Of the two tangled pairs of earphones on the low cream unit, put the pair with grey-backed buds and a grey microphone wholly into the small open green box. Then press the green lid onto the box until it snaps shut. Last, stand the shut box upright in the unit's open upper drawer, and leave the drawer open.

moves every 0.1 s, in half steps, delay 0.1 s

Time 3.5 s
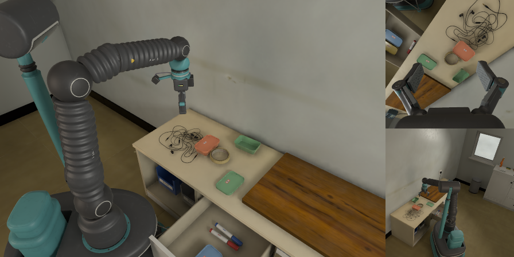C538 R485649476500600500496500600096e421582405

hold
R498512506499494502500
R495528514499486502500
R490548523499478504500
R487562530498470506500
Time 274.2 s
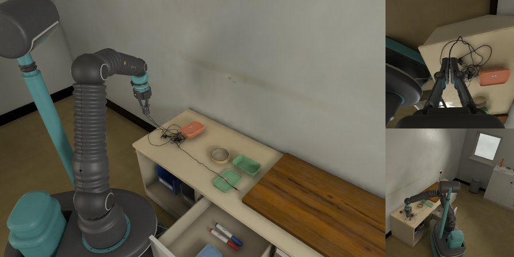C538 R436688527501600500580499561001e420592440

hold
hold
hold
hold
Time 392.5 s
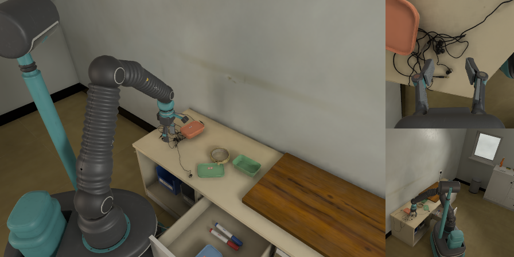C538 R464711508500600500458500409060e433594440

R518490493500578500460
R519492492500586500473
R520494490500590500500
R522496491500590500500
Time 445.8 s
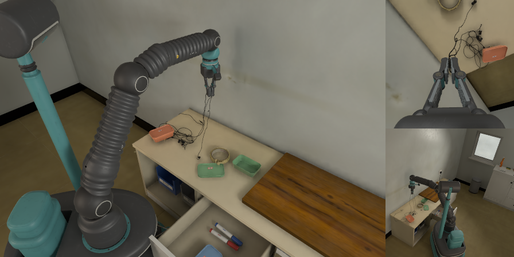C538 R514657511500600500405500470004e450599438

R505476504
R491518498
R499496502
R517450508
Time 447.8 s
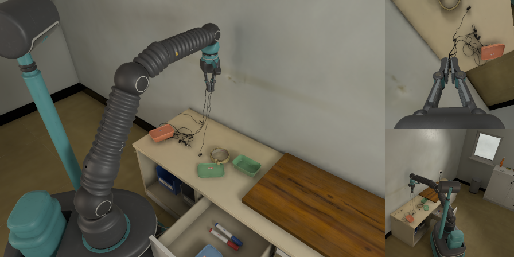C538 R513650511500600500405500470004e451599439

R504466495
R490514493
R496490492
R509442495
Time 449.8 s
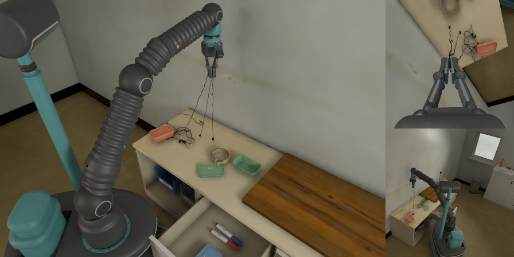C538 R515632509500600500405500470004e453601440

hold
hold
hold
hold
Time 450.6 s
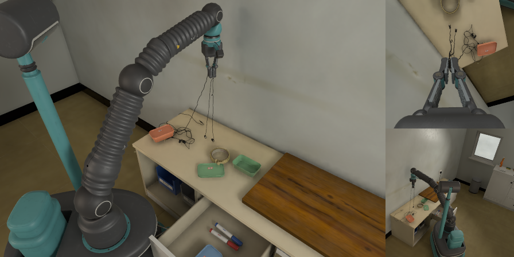C538 R515632509500600500405500470004e453601440

hold
hold
hold
hold
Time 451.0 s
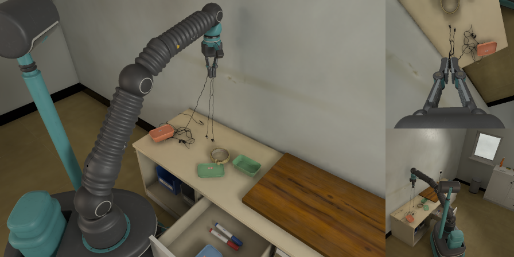C538 R515632509500600500405500470004e453601440

hold
hold
hold
hold
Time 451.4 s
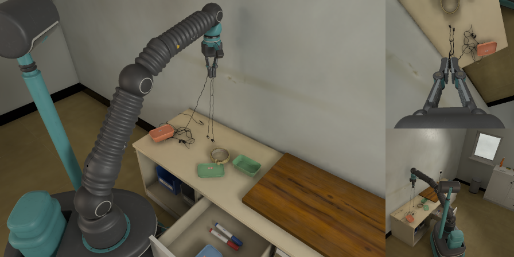C538 R515632509500600500405500470004e453601440

hold
hold
hold
hold
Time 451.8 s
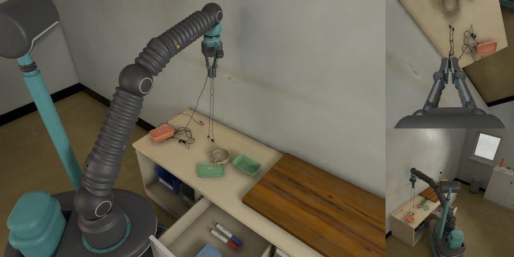C538 R515632509500600500405500470004e453601440

hold
hold
hold
hold
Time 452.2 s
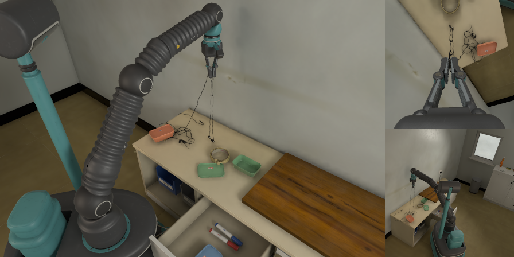C538 R515632509500600500405500470004e453601440

hold
hold
hold
hold
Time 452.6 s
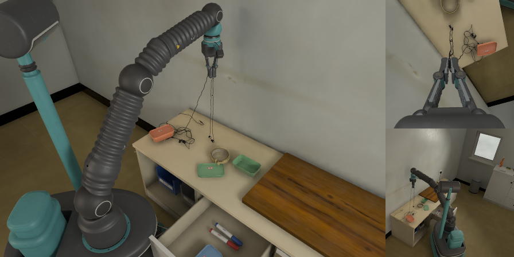C538 R515632509500600500405500470004e453601440

hold
hold
hold
hold
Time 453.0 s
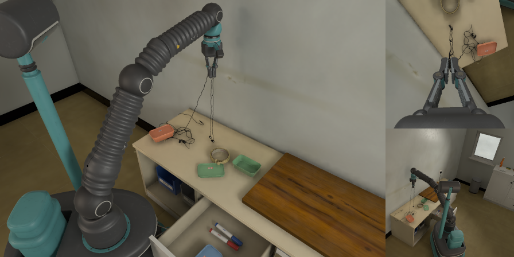C538 R515632509500600500405500470004e453601440

hold
hold
hold
hold
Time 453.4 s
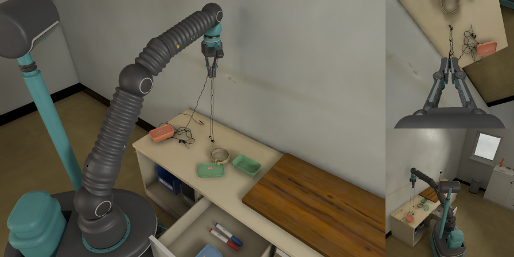C538 R515632509500600500405500470004e453601440

hold
hold
hold
R494516505
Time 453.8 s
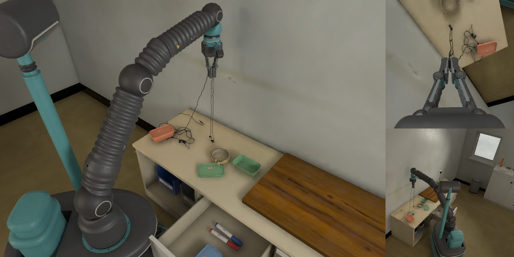C538 R515632509500600500405500470004e453601440

R491528505
R507502475
R524472443
R517484455
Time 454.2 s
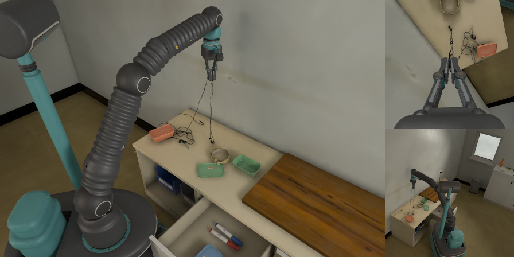C538 R516633506500600500405500470004e452600439

R498516486
R506502472
R524472443
R516484457
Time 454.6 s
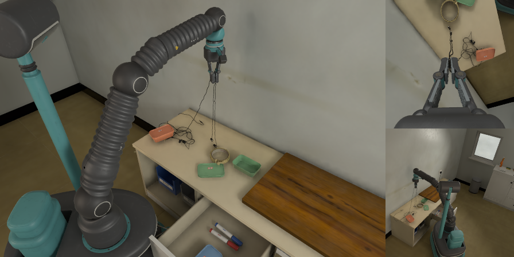C538 R518632498500600499405500469004e451597434

R500514487
R508502473
R524472443
R516486457
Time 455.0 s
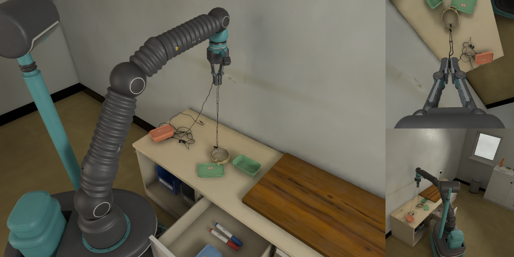C538 R521630491500600500405500469004e451595430

R500516487
R508502473
R525468441
R523468450
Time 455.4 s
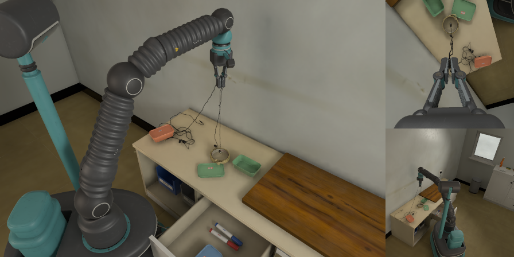C538 R524629483500600500405500469004e450593426

hold
R501500498
hold
hold
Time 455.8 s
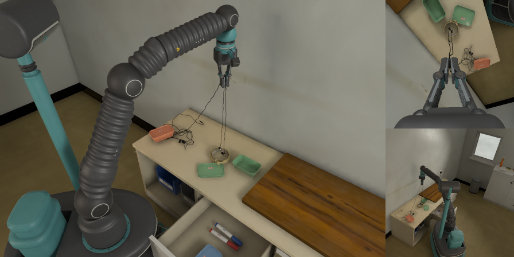C538 R526626479500600500405500470004e451593423

hold
hold
hold
hold
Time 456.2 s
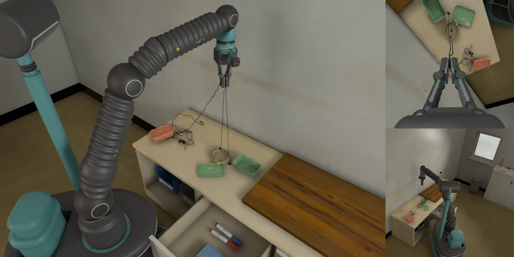C538 R526626479500600500405500470004e451593423

hold
hold
hold
hold
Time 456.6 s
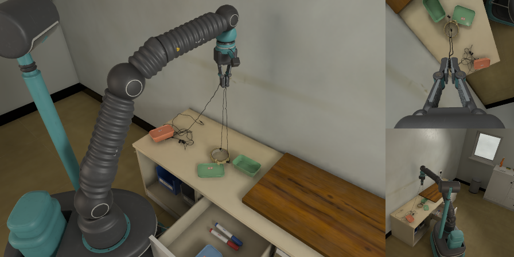C538 R526626479500600500405500470004e451593423

hold
hold
hold
hold
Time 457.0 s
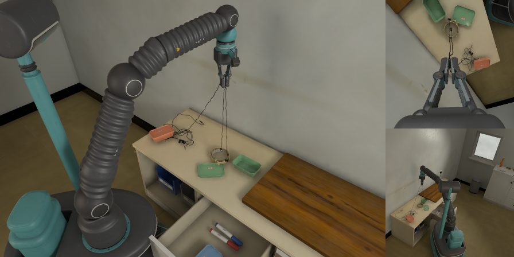C538 R526626479500600500405500470004e451593423

hold
hold
hold
hold
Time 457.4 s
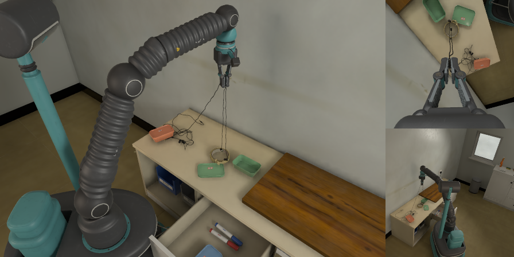C538 R526626479500600500405500470004e451593423

hold
hold
hold
hold
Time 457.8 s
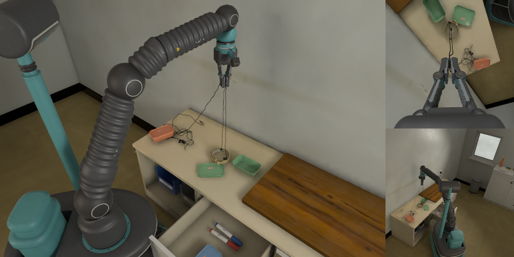C538 R526626479500600500405500470004e451593423

hold
hold
hold
hold
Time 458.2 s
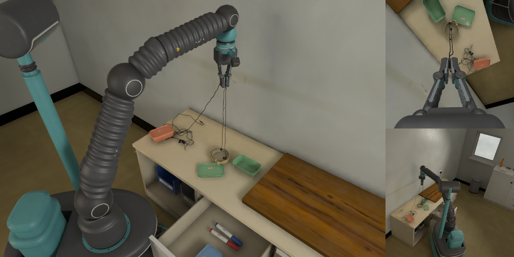C538 R526626479500600500405500470004e451593423

hold
hold
hold
hold
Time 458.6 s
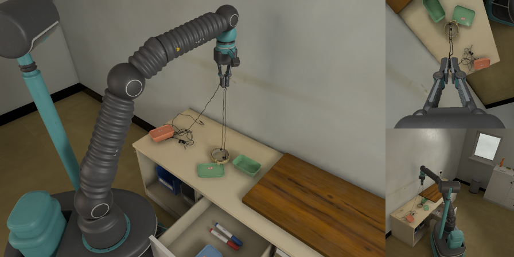C538 R526626479500600500405500470004e451593423

hold
hold
hold
hold
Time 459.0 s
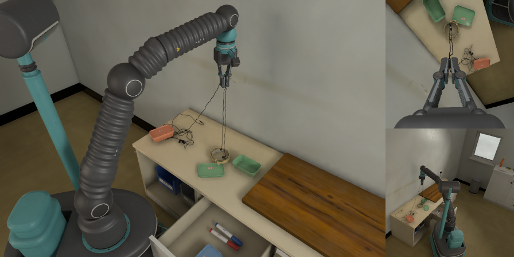C538 R526626479500600500405500470004e451593423

hold
hold
hold
hold
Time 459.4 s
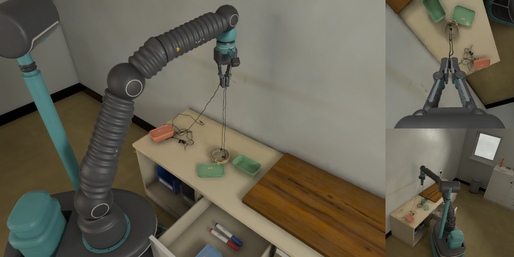C538 R526626479500600500405500470004e451593423

hold
hold
R490514507502500497500
R487524507505500494500
R514500488506500492500
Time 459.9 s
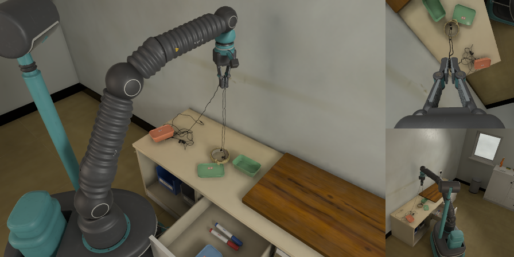C538 R524629480501600501405501469004e450592423

R544470466506500492500
R530484478505500494500
R502510497503500492500
R515498487503500490500
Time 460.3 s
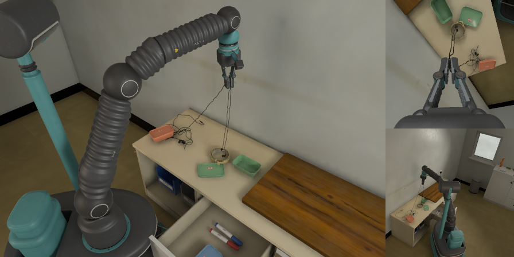C538 R530627476506600505405507470004e449591420

R541470466503500490500
R528484476503500492500
R502510497503500492500
R515496487505500491500
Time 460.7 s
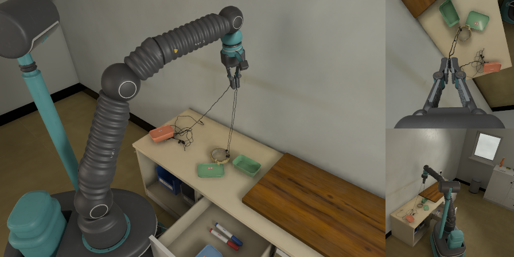C538 R534625472512599507406514470004e449590418

R543472467505500491500
R528486476503500492500
R502510497503500492500
R517496488503502490500
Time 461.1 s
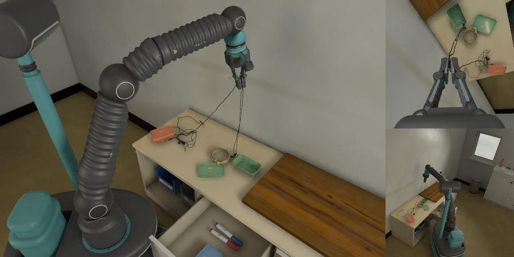C538 R539623468518598510407520470004e448590415

R545468464502502491500
R540472468499500494500
hold
R500498500
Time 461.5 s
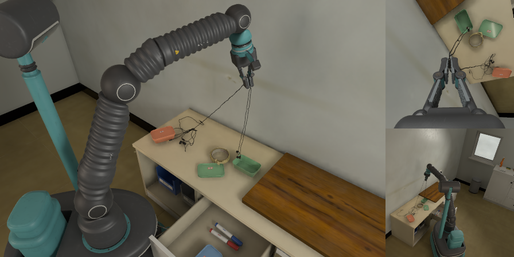C538 R545619463523597510408525471004e450590414

hold
hold
hold
hold
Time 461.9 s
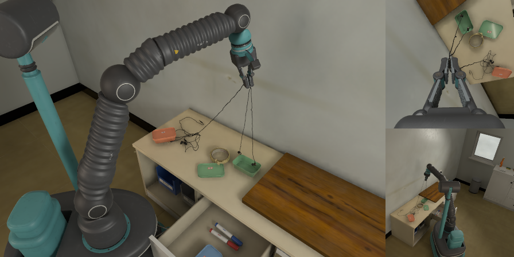C538 R545619464524597510408526471004e449590414

hold
hold
hold
hold
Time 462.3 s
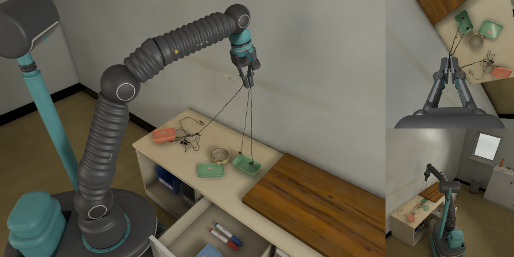C538 R545619464524597510408526471004e449590414

hold
hold
hold
hold
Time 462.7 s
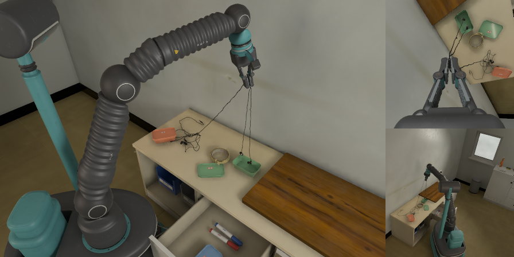C538 R545619464524597510408526471004e449590414

hold
hold
hold
hold
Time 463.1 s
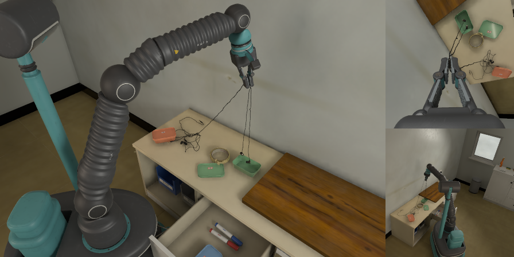C538 R545619464524597510408526471004e449590414

hold
hold
hold
hold
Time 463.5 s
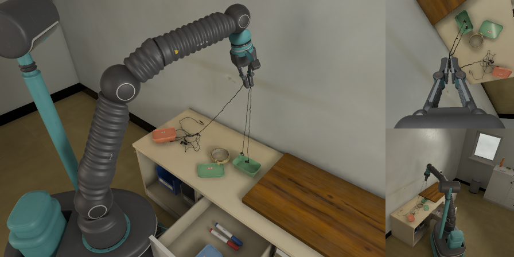C538 R545619464524597510408526471004e449590414

hold
hold
hold
hold
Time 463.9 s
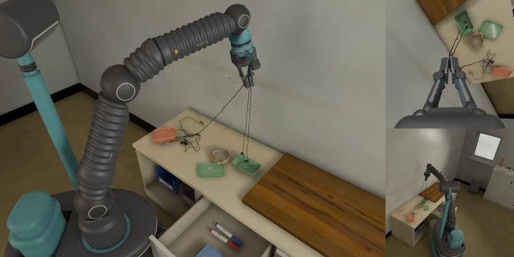C538 R545619464524597510408526471004e449590414

hold
hold
hold
hold
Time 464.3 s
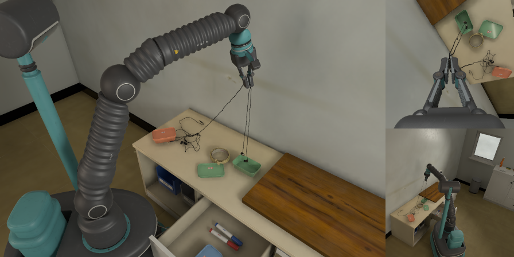C538 R545619464524597510408526471004e449590414

hold
hold
hold
hold
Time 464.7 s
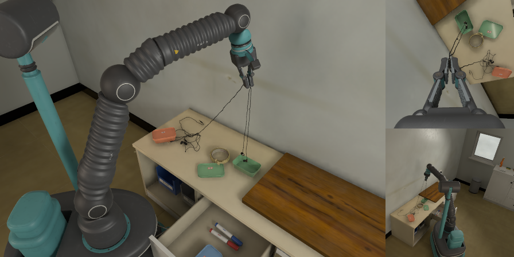C538 R545619464524597510408526471004e449590414

hold
hold
R505522496497504508500
R510544493495506516500
R515562491493508522500
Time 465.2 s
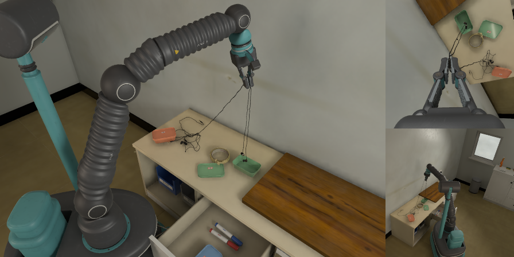C538 R545620463522597509407524472004e450590415

R513562490491508521500
R509566495490510523500
R501562498492512524500
R495550504495522516500
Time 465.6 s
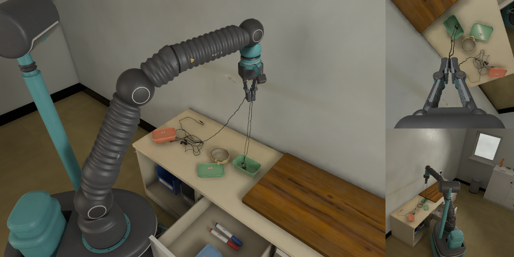C538 R548634462507600502403507477004e459595418

R487534507498532506500
R480524513500536500500
R476524515501538498500
R474524518500538500500
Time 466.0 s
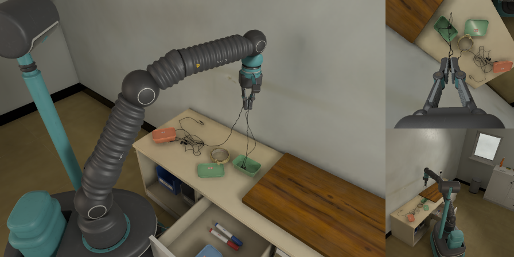C538 R546642463500600500400500497004e461596419

R474524518500536500500
R479524517500536500500
R484524518500538500500
R491524518500538500500
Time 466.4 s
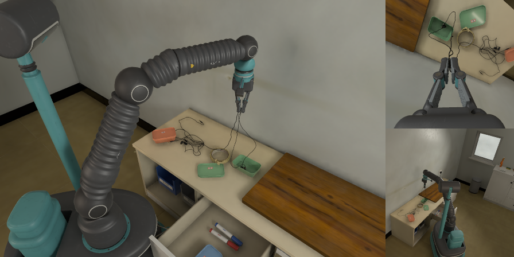C538 R540647467500600500403500524004e456594419

R497522518500538500500
R503522515500538500500
R508524516500538500500
R512524517500536500500
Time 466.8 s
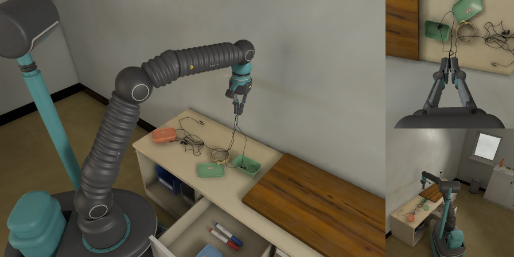C538 R540653471500600500413500550004e457595421

R517522518500536500500
R519522517501538498500
R519522515501538498500
R519522512500538500500
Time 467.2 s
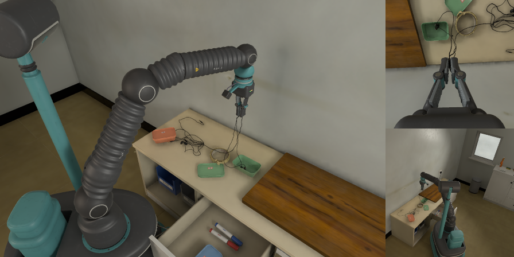C538 R543658474500600499430500572004e460598424

R520524507500536500500
R520524500501536498500
R521524496501538498500
R521524489500538500500
